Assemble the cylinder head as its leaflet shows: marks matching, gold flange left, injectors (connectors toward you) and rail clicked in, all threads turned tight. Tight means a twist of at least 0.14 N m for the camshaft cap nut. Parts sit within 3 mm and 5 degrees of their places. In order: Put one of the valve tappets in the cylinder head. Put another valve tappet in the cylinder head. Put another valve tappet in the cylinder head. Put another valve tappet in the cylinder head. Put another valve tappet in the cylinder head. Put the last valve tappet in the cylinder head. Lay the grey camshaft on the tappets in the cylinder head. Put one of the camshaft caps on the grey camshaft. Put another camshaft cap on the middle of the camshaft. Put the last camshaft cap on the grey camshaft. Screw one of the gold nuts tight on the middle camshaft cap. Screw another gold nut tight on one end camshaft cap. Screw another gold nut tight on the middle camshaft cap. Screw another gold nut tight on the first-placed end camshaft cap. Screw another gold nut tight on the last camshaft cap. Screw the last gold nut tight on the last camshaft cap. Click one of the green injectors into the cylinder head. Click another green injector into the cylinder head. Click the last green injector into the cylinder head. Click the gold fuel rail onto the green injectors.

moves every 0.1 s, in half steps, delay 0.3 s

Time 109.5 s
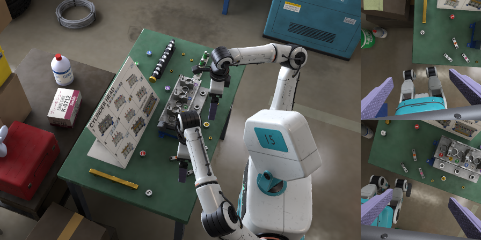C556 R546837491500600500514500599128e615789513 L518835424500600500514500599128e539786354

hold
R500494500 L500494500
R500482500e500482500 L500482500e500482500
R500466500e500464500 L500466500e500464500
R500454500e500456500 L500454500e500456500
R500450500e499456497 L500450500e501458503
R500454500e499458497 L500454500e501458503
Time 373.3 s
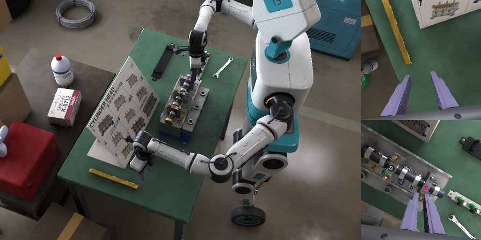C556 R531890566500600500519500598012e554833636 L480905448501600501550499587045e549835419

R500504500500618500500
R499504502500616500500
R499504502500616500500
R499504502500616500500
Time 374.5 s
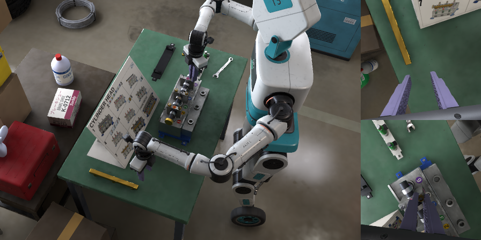C556 R530890566499600500533500406012e554834636 L480905447501600501550499587045e549835419

R502500501500614500500
R502500501500614500500e499498497
R500500500500614500500
R500500500500608500500
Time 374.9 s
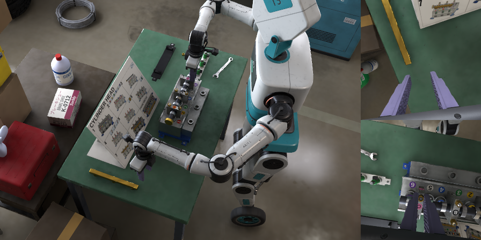C556 R530890566499600500449500414012e554835636 L480905448501600500550499587045e549835419

R500500500500568500500
hold
hold
R500500500500500500500
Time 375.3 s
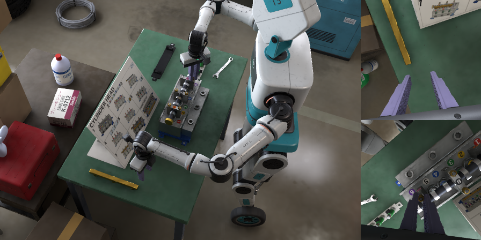C556 R530890566500600500405500469012e554835636 L480905448501600500550499587045e549835419

hold
R500500500500500500510
R500500500500500500509
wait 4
R500500500500492500500
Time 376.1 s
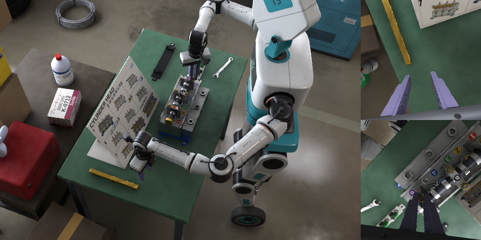C556 R530890566500600500405500470021e554835636 L480905448501600500550499587045e549835419

R500500500500452500500
R500500500500408500500
R500500500500388500500
R500500500500386500500
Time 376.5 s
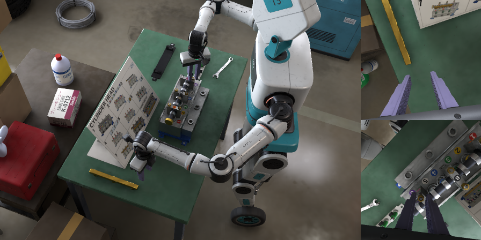C556 R530890566500600500407500463021e554835636 L480905448501600500550499587045e549835419

R500500500500386500500
R500500500500384500500
R500500500500384500500e501492503
R500500500500384500500
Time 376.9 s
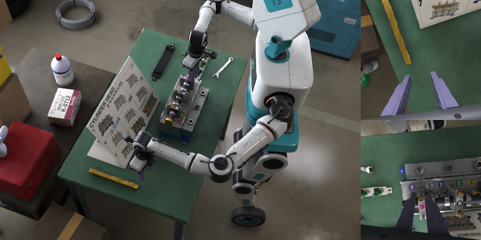C556 R530890566500600500464500407021e554835636 L480905448501600500550499587045e549835419

R500500500500384500500
R500500500500384500500
R500500500500386500500
R500500500500386500500
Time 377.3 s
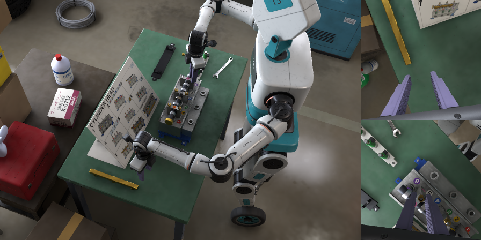C556 R530890566500600500548500413021e554834636 L480905448501600500550499587045e549835420

R500500500500384500500
R500500500500384500500
R500500500500384500500
R500498500501384498500
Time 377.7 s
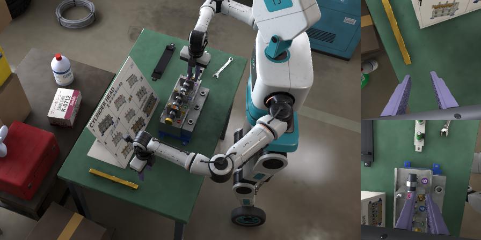C556 R530890566499600500600501492021e554834636 L480905448501600500550499587045e549835420

R500498500501384498500
R500500500500384500500
R502500501500386500500
R502500501500386500500
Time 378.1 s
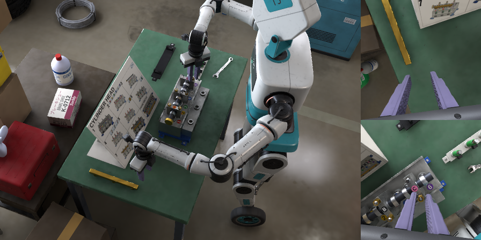C556 R530890566500600500578500563021e554833636 L480905448501600500550499587045e549835420

R500500500500384500500
R500500500500384500500
R500500500500384500500
R500500500500392500479
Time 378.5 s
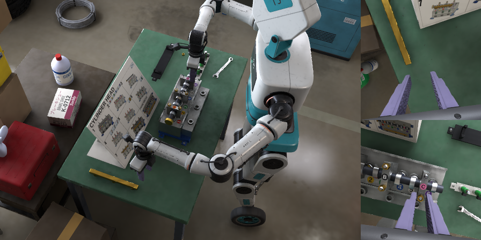C556 R531890566500600500491500600021e554833636 L480905448501600500550499587045e549835420

R500500500500434500500
R500500500500476500500e499494497
hold
hold
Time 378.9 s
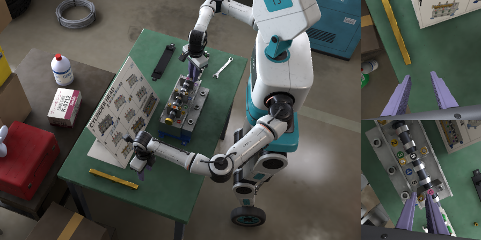C556 R531890566500600500429500571021e554833636 L480905448501600500550499587045e549835420

hold
R500500500500510500500
R500500500500550500500
R500500500500592500500
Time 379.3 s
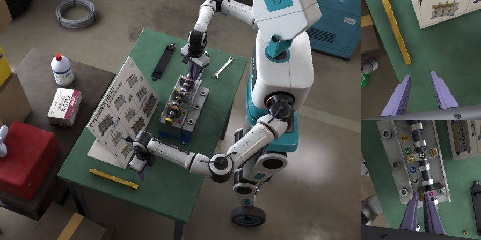C556 R531890566501600500426500567012e554833636 L480905448501600500550499587045e549834420

R500500500500610500500
R500500500500614500500
R500500500500616500500e500498500
R499500502500616500500
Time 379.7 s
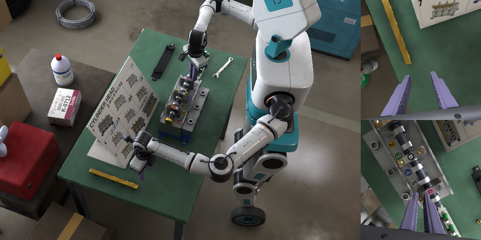C556 R531890566500600500465500594012e554833636 L480905448501600500550499587045e549834420

R499500502500616500500
R499500502500616500500
R499500502500614500500
R499500502500614500500e500498500
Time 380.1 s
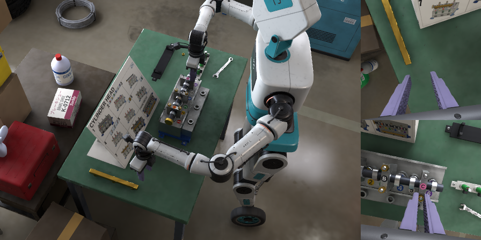C556 R531890566500600499558500581012e554833637 L480905447501600501550499587045e549835420

R499500502500616500500
R499500502500616500500
R499500502501616498500
R499500502501616498500
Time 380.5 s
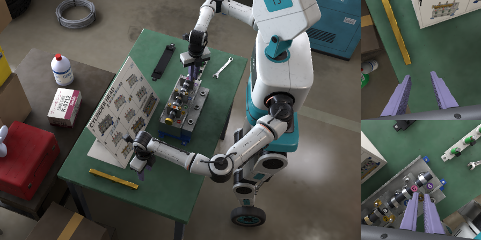C556 R531890566500600499598500519012e555833637 L480905447501600500550499587045e549835420

R499500502500616500500
R501500503500616500500e500496500
R501500503500616500500 L500500500
R501500503500614500500
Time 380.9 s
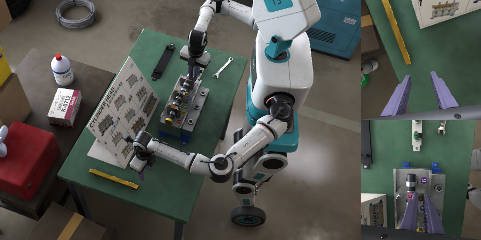C556 R530890566500600499570500429012e554834636 L480905448501600501550499587045e549835420

R501500503501614498500
R502500501501616498500
R502500501501616498500
R502500501500616500500
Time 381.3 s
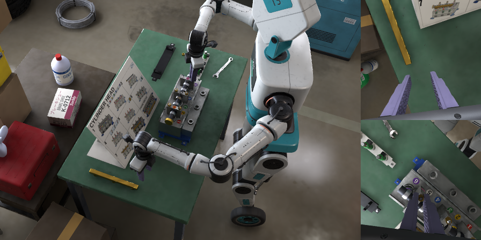C556 R530890566499600500502500400012e554834636 L480905447501600501550499587045e549835419

R502500501500616500500
R502500501501606498500
R500500500501566498500
R500500500501524498500
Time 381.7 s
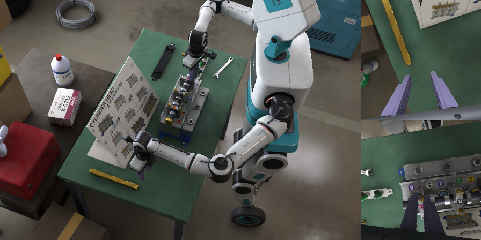C556 R530890566499600500418499443012e554835636 L480905447501600501550499587045e549835419

hold
hold
R500500500500500500510
R500500500500500500509
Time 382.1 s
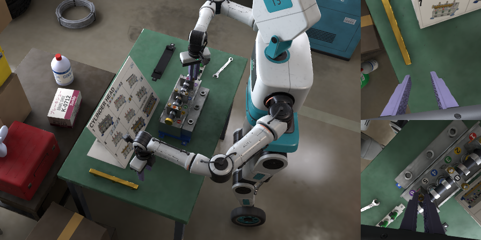C556 R530890566500600500405500470012e554835636 L480905448501600500550499587045e549835419

hold
hold
R500500500500492500500
R500500500500452500500
R500500500500408500500e500492500
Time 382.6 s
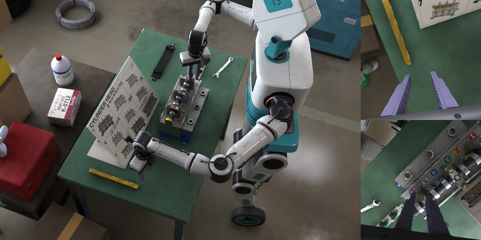C556 R530890566500600500405500469021e554835636 L480905448501600500550499587045e549835419

R500500500500388500500
R500500500500384500500
R500502500500384500500
R500500500500384500500
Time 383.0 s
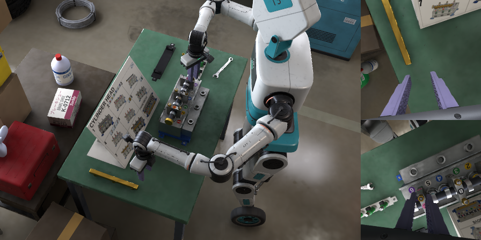C556 R530890566500600500445500417021e554834636 L480905447501600500550499587045e549835420

R500500500500384500500
R500500500498384499500
R500500500498386499500
R500500500500386500500
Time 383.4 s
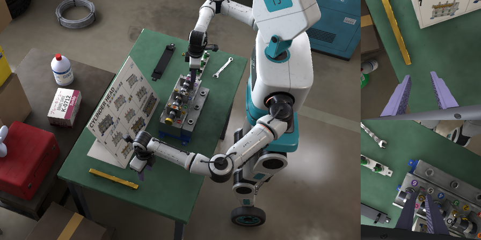C556 R531890566500600501518501402021e554834636 L480905448501600500550499587045e549835420

R500500500500384500500
R500500500500384500500
R500500500500384500500
R500500500500384500500
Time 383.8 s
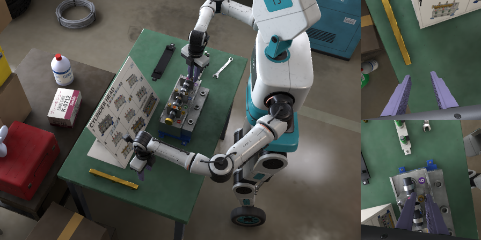C556 R531890566500600500587500451021e554834636 L480905448501600500550499587045e549835420

R500500500498386499500
R500500500498386499500
R500500500500384500500e499490502
R500500500500384500500 Le501494498
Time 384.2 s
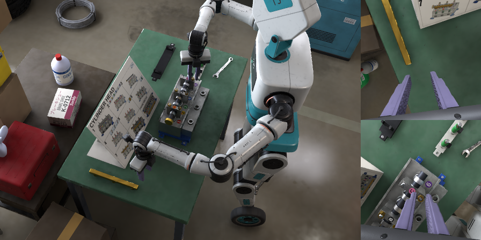C556 R530890566500600500594500535021e554834637 L480905447501600500550499587045e549835420

R500498500500384500500
R500498500500384500500
R500500500500384500500
R500502500500386500500
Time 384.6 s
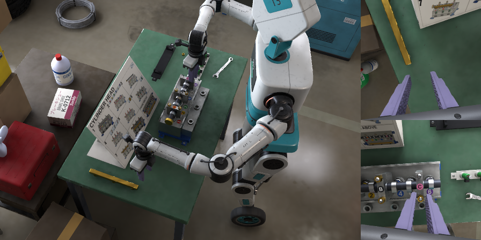C556 R530890566500600499533500594021e554833637 L480905447500600500550499587045e549834419

R500502500500386500500
R500500500500392500479
R500500500500432500500
hold
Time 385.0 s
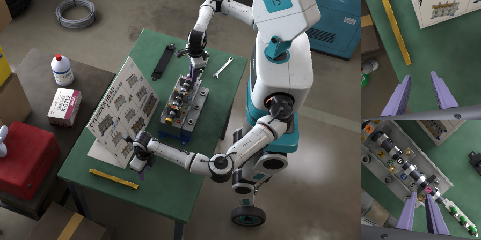C556 R531890566501600500450501586021e554833637 L480905447501600500550499587045e549834419

hold
R500500500502508501500
R500500500502548501500
R500500500500592500500
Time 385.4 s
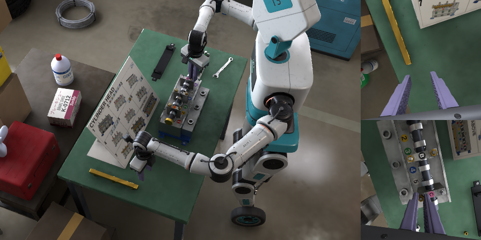C556 R531890566501600500426501568012e554833636 L480905447501600500550499587045e549834419

R500500500500612500500
R500500500500614500500
R500500500500616500500e501494503
R499500502500616500500
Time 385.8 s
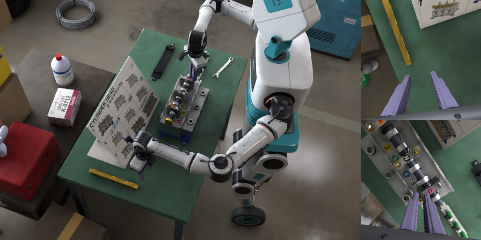C556 R531890566501600500485500599012e554833636 L480905448501600500550499587045e549834419

R499500502500616500500
R499500502500616500500
R499500502502616501500
R499500502502614501500
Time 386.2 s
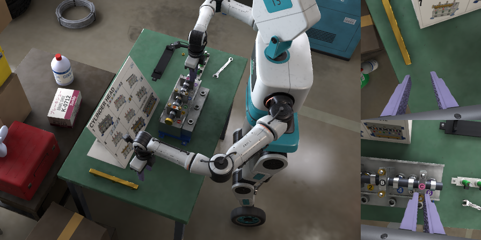C556 R531890566500600499558500582012e554833637 L480905447501600501550499587045e549834419

R499500502500614500500
R499500502500616500500
R499500502500616500500
R499500502500616500500
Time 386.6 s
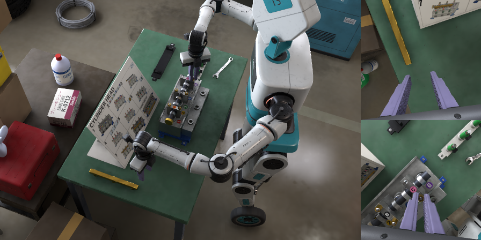C556 R531890566500600499600500509012e554834637 L480905447501600501550499587045e549834419

R499500502500616500500
R499500502500616500500
R499500502500616500500
R499500502500616500500e500496500
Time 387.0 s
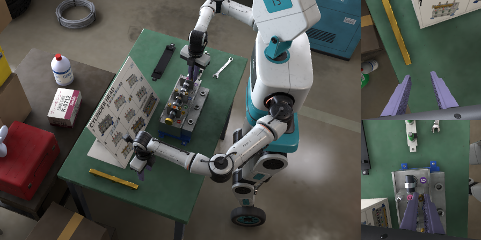C556 R530890566499600499570500429012e554834637 L480905447500600501550499587045e549834419

R501500503501614498500
R501500503501614498500
R502500501500616500500
R500500500502616501500
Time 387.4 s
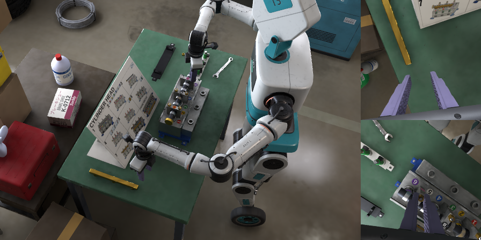C556 R530890566500600500491500400012e554834636 L480905447500600501550499587045e549834419

R500500500501616498500
R500500500500608500500
R500500500500566500500
R500500500500524500500
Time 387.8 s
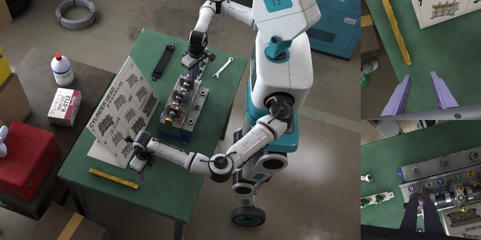C556 R530890566500600500418500443012e554835636 L480905448501600500550499587045e549834419

hold
hold
R500500500500498500510
R500500500500498500509
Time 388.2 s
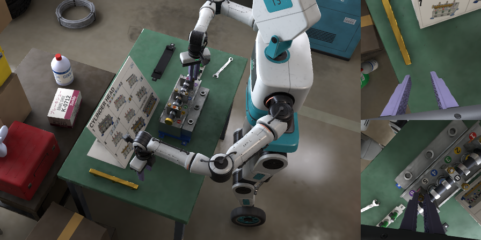C556 R530890566500600500405500470012e554836636 L480905448501600500550499587045e549834419

hold
hold
R500500500500492500500
R500500500500452500500
R500500500500410500500
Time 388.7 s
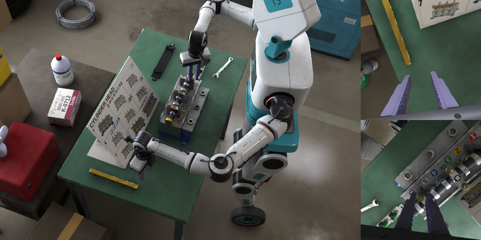C556 R530890566500600500405500470021e554836636 L480905448501600500550499587045e549834419

R500500500500390500500
R500500500500384500500e500492500
R500500500500384500500
R500500500500384500500
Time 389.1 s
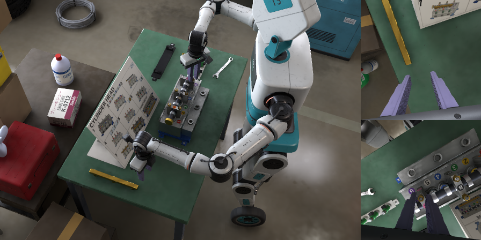C556 R530890566500600500436500423021e554835636 L480905448501600500550499587045e549834419

R500500500500384500500
R500500500500384500500
R500500500500384500500
R500500500500386500500
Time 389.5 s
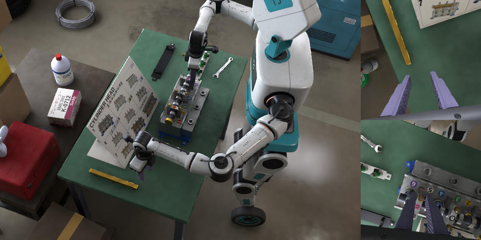C556 R530890566500600500507500400021e554834636 L480905447501600500550499587045e549833419

R500500500498386499500
R500500500498384499500
R500500500500384500500
R500500500500384500500
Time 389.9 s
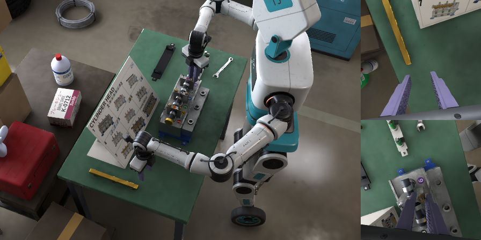C556 R531890566500600500581500441021e554834636 L480905448501600500550499587045e549833419

R500500500500384500500
R500500500500386500500
R500500500500386500500
R500500500500384500500e499488502
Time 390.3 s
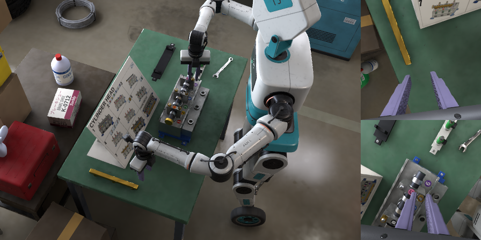C556 R530890566500600500597500525021e554834637 L480905447501600500550499587045e549833419

R500500500500384500500
R500500500500384500500
R500500500500384500500
R500500500500384500500
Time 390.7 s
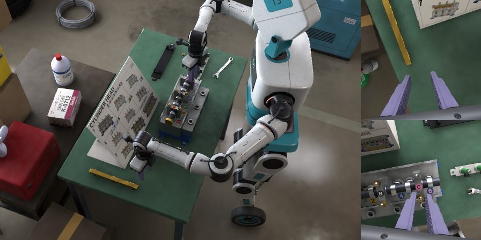C556 R530890566500600500534500594021e554833637 L480905447501600500550499587045e549834419

R500500500500384500500
R500500500500394500479
R500500500500434500500
R500500500500476500500
